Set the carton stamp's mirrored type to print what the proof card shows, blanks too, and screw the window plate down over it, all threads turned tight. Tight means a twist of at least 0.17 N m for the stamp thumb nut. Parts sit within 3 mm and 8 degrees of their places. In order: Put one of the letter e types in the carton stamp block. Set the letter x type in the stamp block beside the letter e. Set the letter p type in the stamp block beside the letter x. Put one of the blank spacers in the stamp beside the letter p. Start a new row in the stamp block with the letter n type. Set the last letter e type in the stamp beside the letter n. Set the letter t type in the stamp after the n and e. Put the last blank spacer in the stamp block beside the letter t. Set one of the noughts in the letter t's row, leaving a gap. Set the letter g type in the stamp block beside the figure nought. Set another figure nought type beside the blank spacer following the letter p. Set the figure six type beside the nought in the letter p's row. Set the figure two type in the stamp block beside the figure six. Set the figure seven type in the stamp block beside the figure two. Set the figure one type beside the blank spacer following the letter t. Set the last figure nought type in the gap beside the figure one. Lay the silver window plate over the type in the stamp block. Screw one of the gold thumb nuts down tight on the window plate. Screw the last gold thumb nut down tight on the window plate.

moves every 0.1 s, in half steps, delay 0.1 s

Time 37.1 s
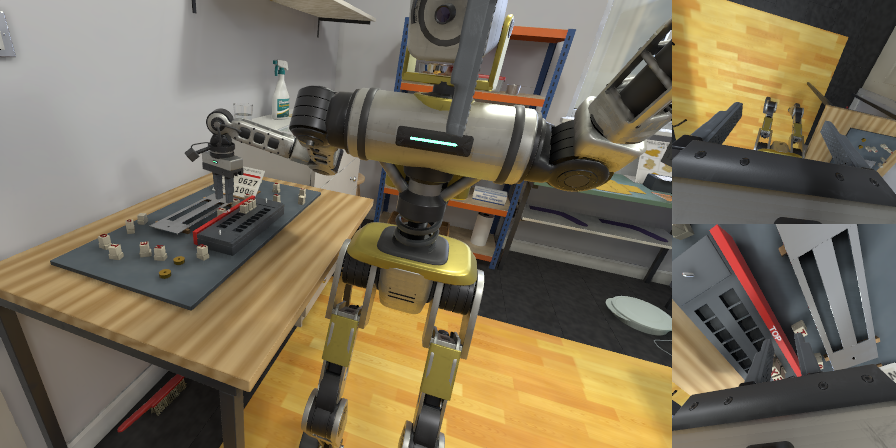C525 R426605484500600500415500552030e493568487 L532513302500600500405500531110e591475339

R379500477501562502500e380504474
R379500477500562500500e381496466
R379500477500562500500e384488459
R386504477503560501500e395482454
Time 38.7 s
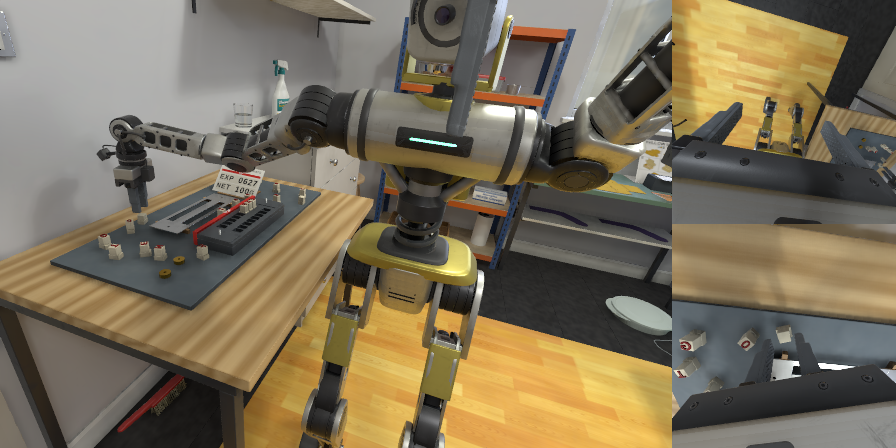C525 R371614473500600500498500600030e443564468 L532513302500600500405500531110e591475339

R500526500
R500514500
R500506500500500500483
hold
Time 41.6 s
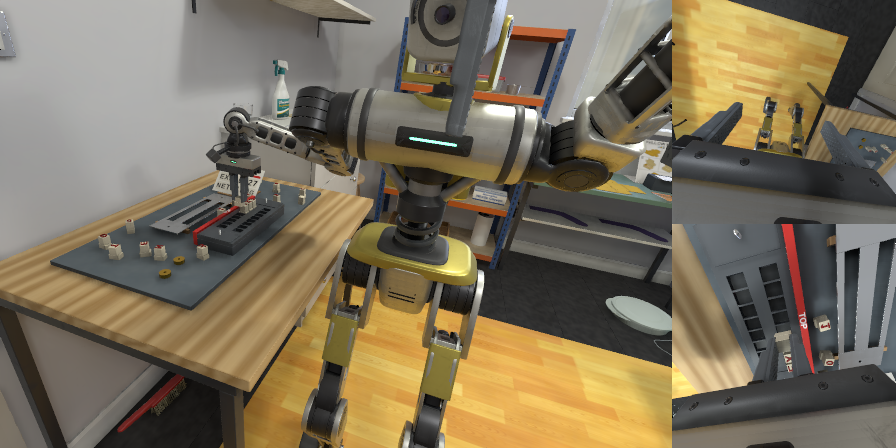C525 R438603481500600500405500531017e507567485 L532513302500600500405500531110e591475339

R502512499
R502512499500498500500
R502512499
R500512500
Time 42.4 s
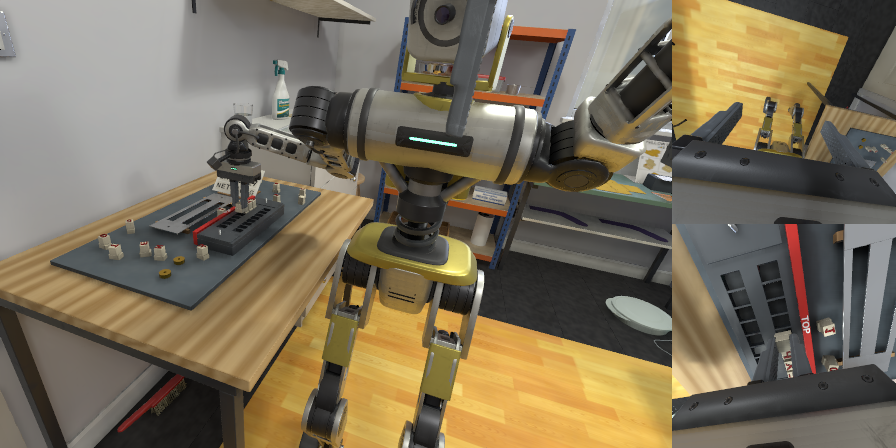C525 R438608481500600500405500530017e508568484 L532513302500600500405500531110e591475339

R500510500
R500510500
R500512500
R500512500
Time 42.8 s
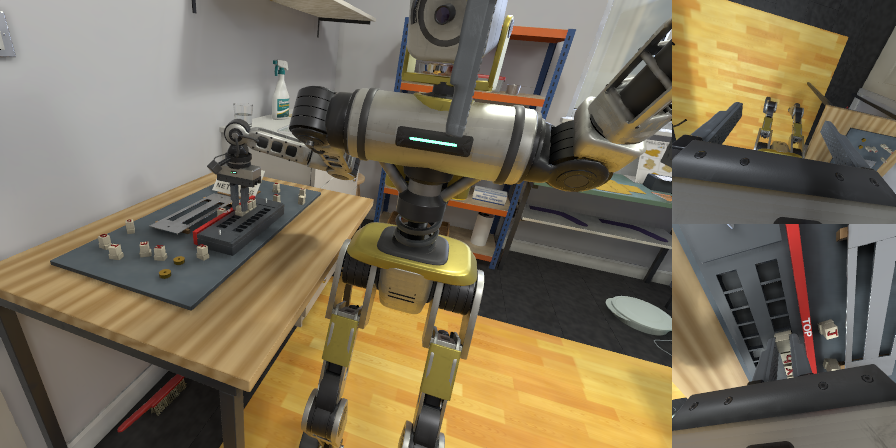C525 R438610481500600500405500530017e508569484 L532513302500600500405500531110e591475339

R502512499
R502508499
hold
hold
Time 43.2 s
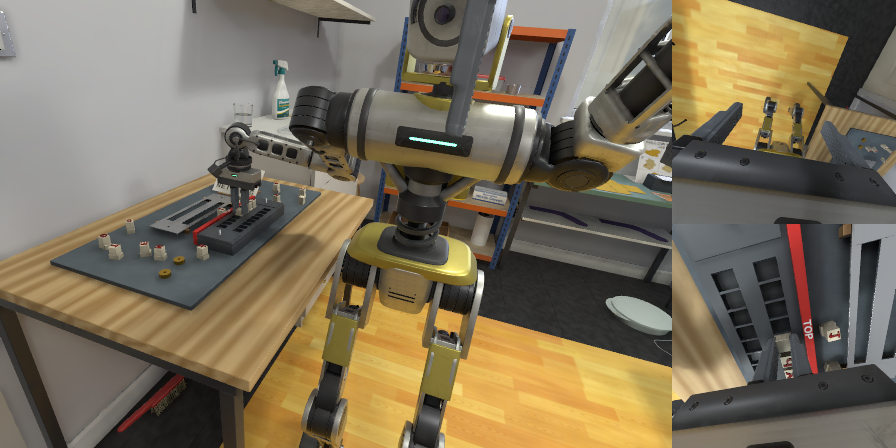C525 R438612481500600500405500530017e509570483 L532513302500600500405500531110e591475339

R502500499499500498510
R502500499499500498509
hold
hold
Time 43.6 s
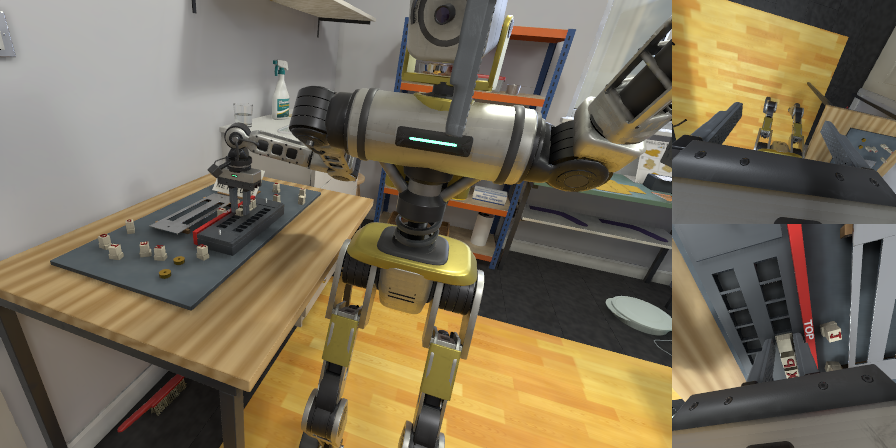C525 R438612481500600500405500530026e509570483 L532513302500600500405500531110e591475339

hold
R498490501
R497476499e495498503
R493468490500498500500e489498505
R487468480500496500504
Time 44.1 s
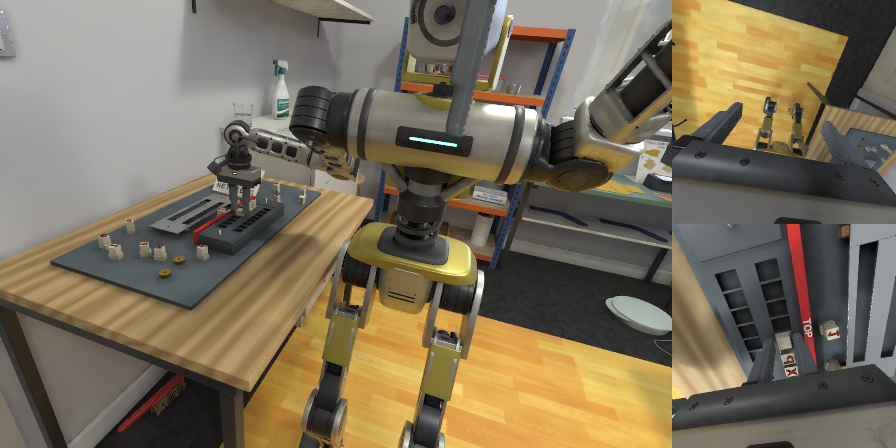C525 R438610481500600500405500530026e508569484 L532513302500600500405500531110e591475339

R475476462500492500500
R461490442500490500500
R446500423500488500500
R439502411500486500500e412520494
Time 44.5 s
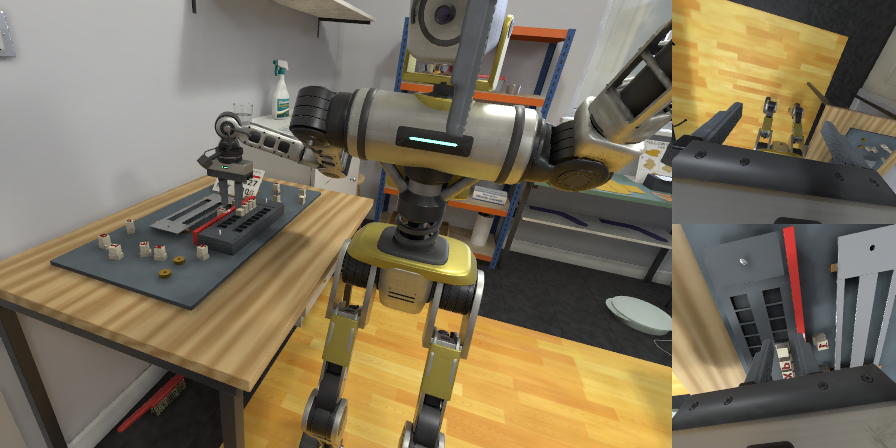C525 R434605475500600500404500526030e501569485 L532513302500600500405500531110e591475339

R437500405500484500500e405522486
R436500403500484500500e401514481
R437500405500484500500
R435500406498484501500e399480485
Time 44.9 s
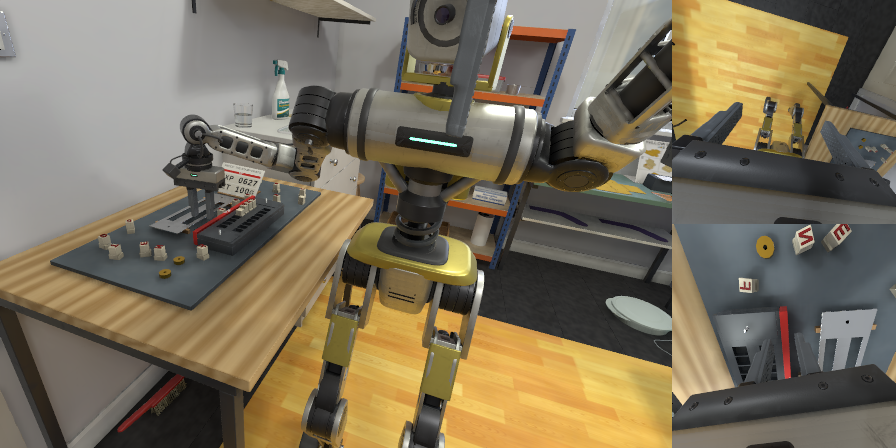C525 R419605453500600500401500514030e480573483 L532513302500600500405500531110e591475339

R441508414498484501500e411478482
R452518428500486500500
R465524447498492501500
R478528467498496501500
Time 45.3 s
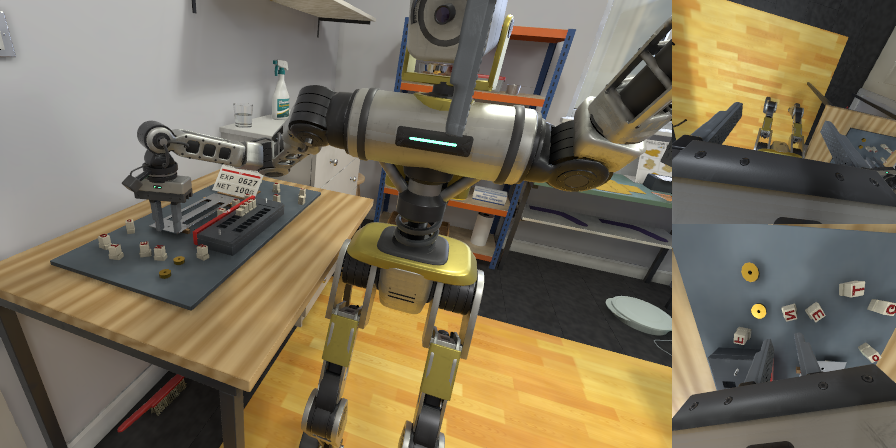C525 R407606436501600500400501504030e460570478 L532513302500600500405500531110e591475339

R489520483
R497508495498498501500
hold
hold
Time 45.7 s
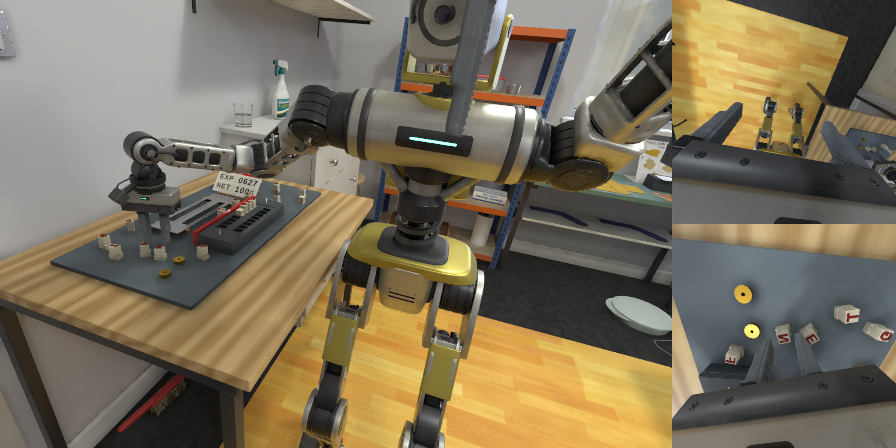C525 R403611429500600500400500500030e456570475 L532513302500600500405500531110e591475339

R500518500500502500500
R501536502
R501536502500502500500
R500524500
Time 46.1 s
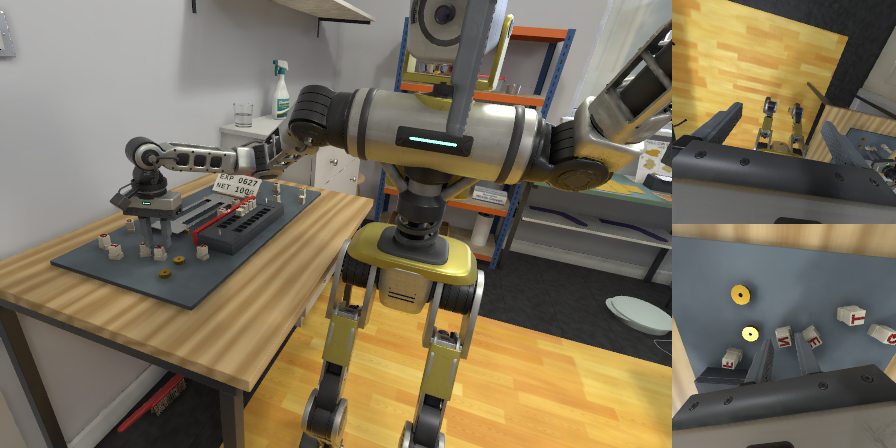C525 R403615430500600500400500501030e458571475 L532513302500600500405500531110e591475339

R500514500
R500506500500500500483
hold
R500500500
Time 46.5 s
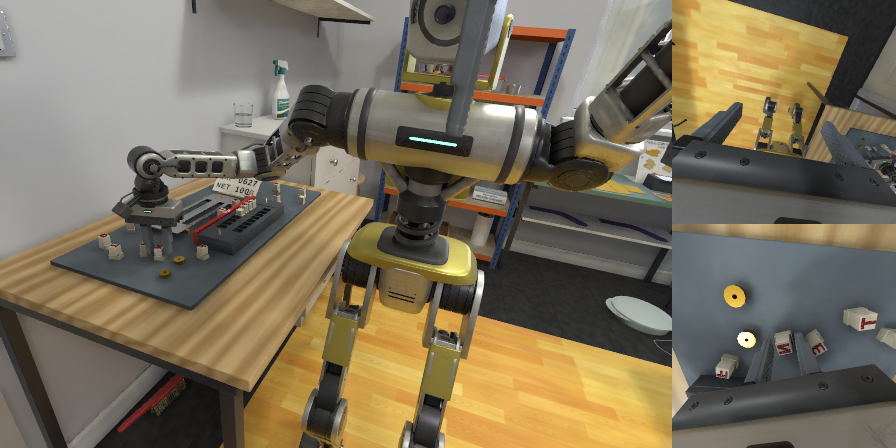C525 R403619430500600500400500501029e458572475 L532513302500600500405500531110e591475339

hold
R500498500
R500484500
R501468502
R504446507
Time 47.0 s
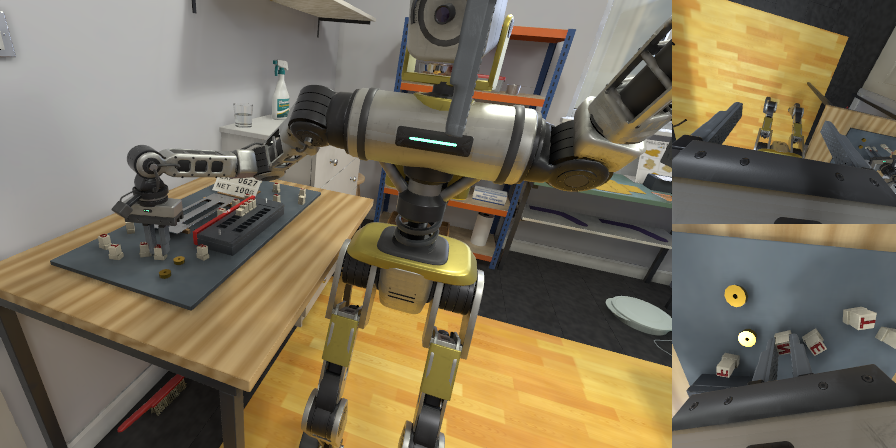C525 R403617430500600500400500501018e458572475 L532513302500600500405500531110e591475339

R512430514500502500500
R527434533500506500500
R544448555502508499500e545500525
R562470579502510499500
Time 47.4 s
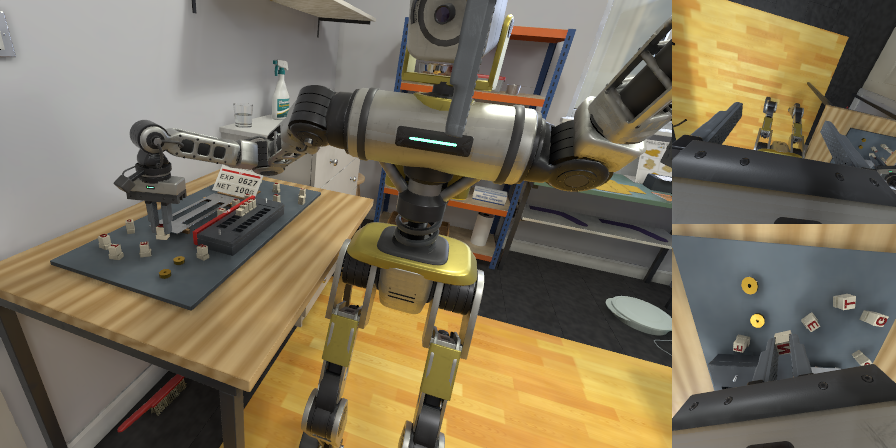C525 R406604433500600500400500503018e459569478 L532513301500600500405500531110e591475339

R574490593500512500500
R581500600500514500500
R582502602502514499500e624494521
R581502600501514497500e619490510
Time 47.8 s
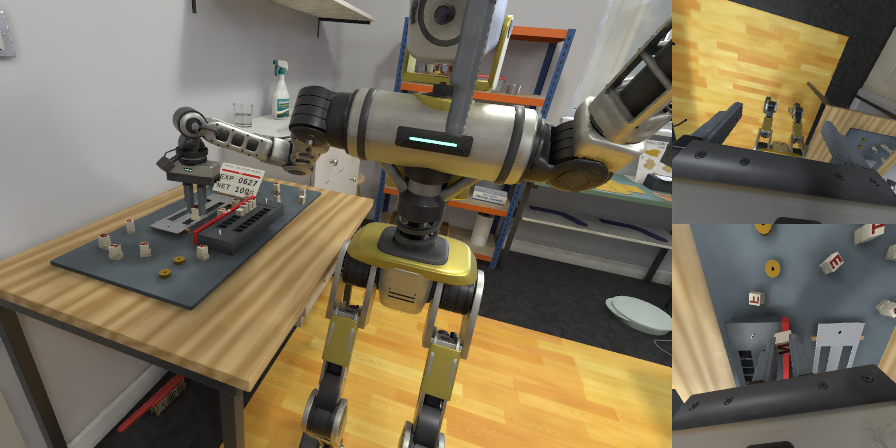C525 R421600453499600500401499512018e481569486 L532513302500600500405500531110e591475339

R581500600499514498500e618484501
R582500602500514500500e613478492
R581500600502514499500e603476485
R572502591502512499500e583478481
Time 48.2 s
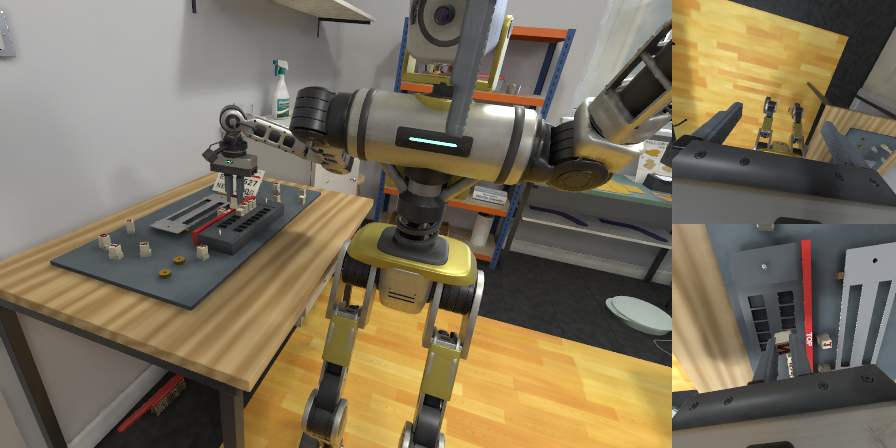C525 R439600475500600499403500523018e508566486 L532513302500600500405500531110e591475339

R561506577502510499500e564482481
R544512555502508499500e542494484
R527514533e522508486
R513510516500502500500e508512490
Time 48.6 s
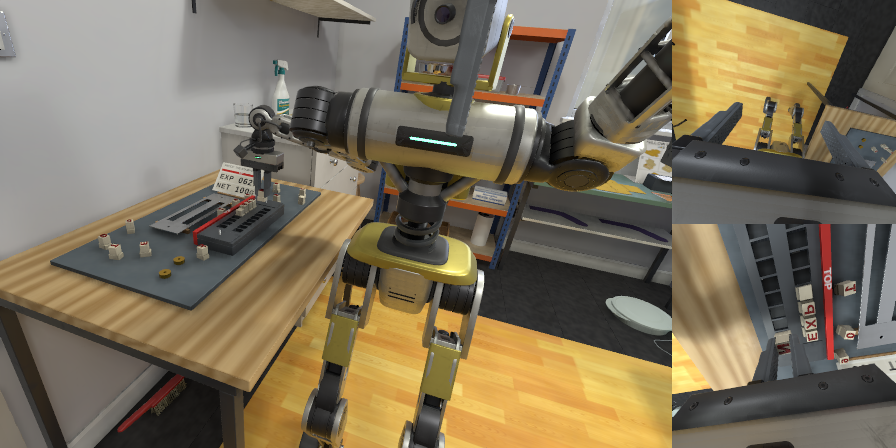C525 R453601491500600500405500530018e522562482 L532513302500600500405500531110e591475339

hold
hold
hold
R500502500
R500508500
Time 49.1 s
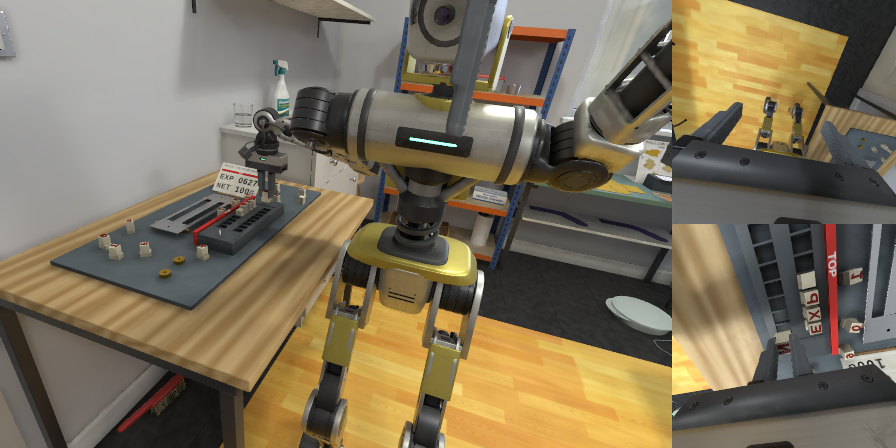C525 R454603493500600500405500531018e524564481 L532513302500600500405500531110e591475339

R500512500
R500512500
R500510500500502500500
R499510498
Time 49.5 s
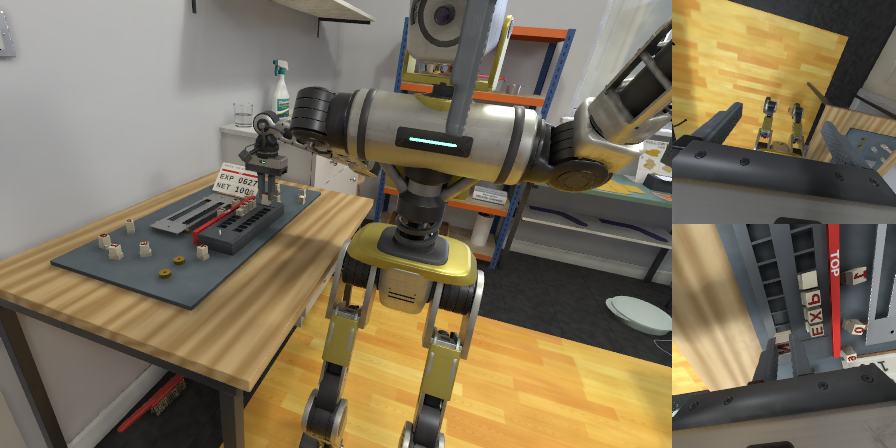C525 R454605494500600500405500531018e524564480 L532513302500600500405500531110e591475339

R499512498
R500512500
R500512500
R502510499
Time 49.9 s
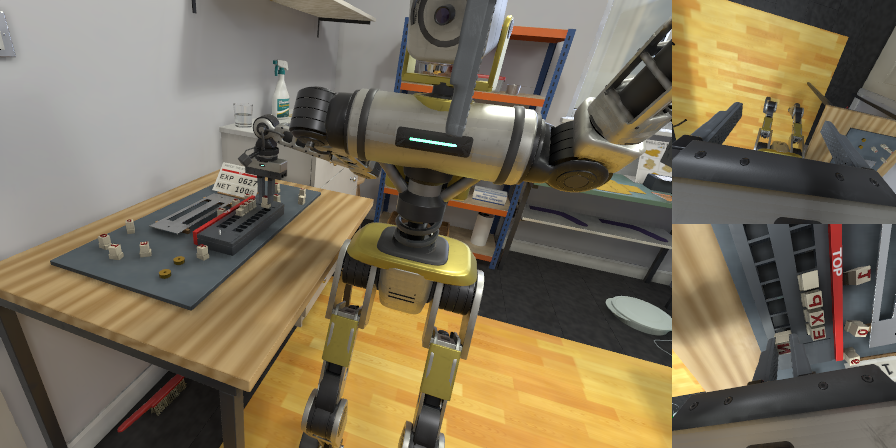C525 R454607493500600500405500532018e524565480 L532513302500600500405500531110e591475339

R502510499
R500510500
R498512501
R498512501
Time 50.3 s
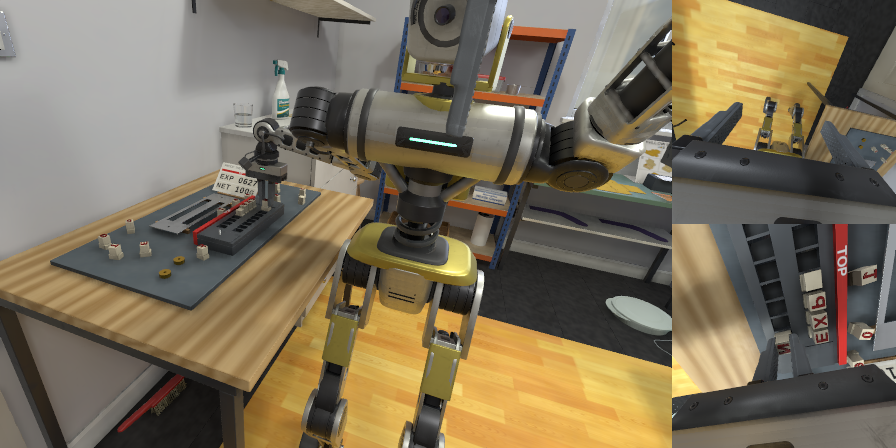C525 R454610493500600500405500532018e524566479 L532513302500600500405500531110e591475339

R500512500
R502508499
hold
R500500500
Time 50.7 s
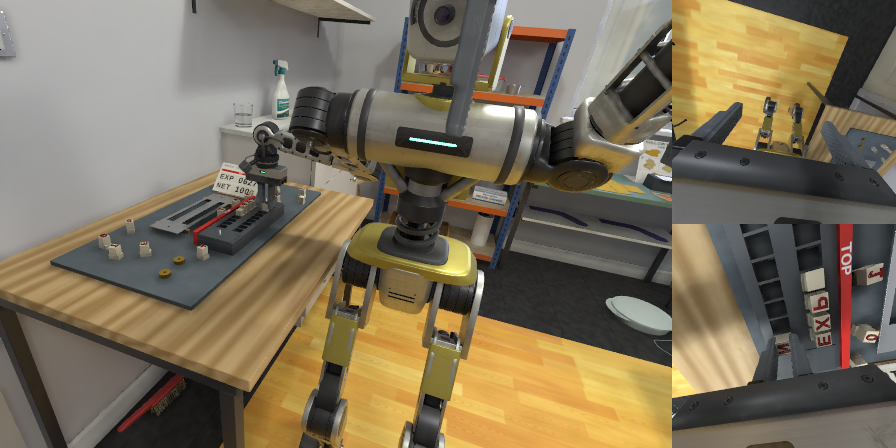C525 R454612493500600500405500532018e524567478 L532513302500600500405500531110e591475339

hold
hold
R500500500500500500510
R500500500500500500509
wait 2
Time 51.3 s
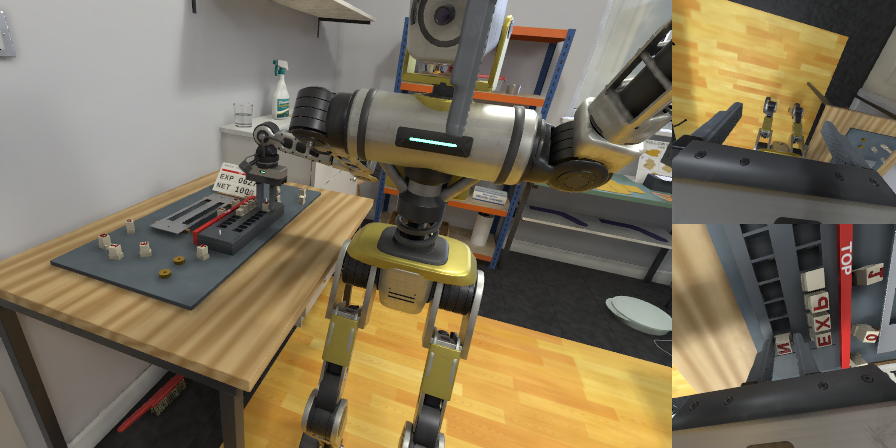C525 R454612493500600500405500532028e524567478 L532513302500600500405500531110e591475339

R500492500
R499476498
R490466492500496500500e489494509
R480468480500492500500e479498512
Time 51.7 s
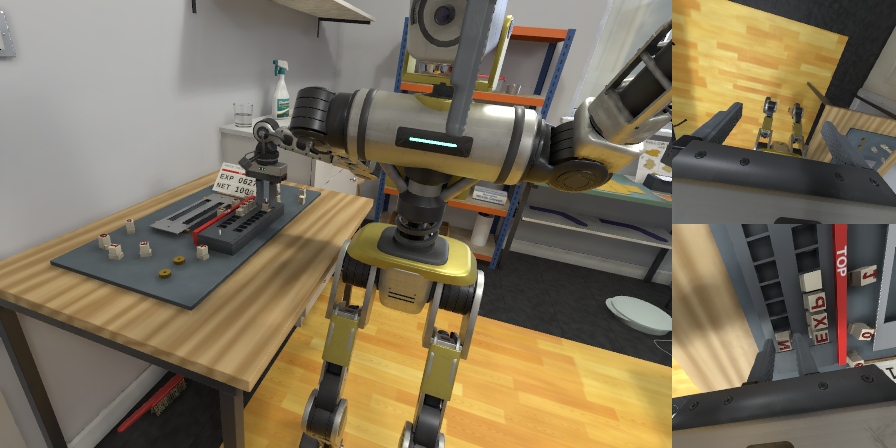C525 R454608493500600500405500532027e524566479 L532513302500600500405500531110e591475339

R459480460500486500504e463504517
R440492442500480500500e442510522
R424498426500474500500e421516521
R415500415500470500500e405516520
